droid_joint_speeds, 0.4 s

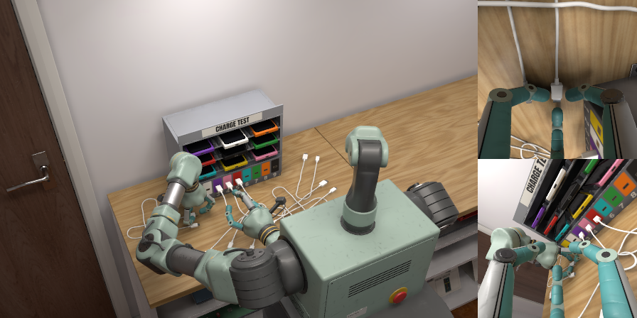R joints 26 4 -75 119 -23 -100 -92, 462 78 141, 99 14 -4, -3 -7 -100, 44, tips 0 -30 147, 26 15 146, -26 15 146. L joints 57 25 -54 80 94 -116 -82, 591 173 7, 12 -8 -99, 94 33 9, 28, tips 0 22 133, 19 -10 132, -19 -11 133. Torso joints 392. Base. Camera -544 495 1253, 69 -30 -66, -42 -91 -3

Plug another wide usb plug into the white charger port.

[0.00, 0.00, 0.00, 0.00, 0.00, 0.00, 0.00, 0.69, 0.000, 0.000, 0.000, 0.000, 0.000, 0.000, 0.000, 0.000, 0.000, 0.00, 0.00, 0.00, 0.00, 0.00, 0.00, 0.00, 0.88, 0.000, -0.011, 0.000, -0.008, 0.004, 0.000, 0.011, 0.008, 0.000, 0.000, 0.000, 0.000, 0.000]
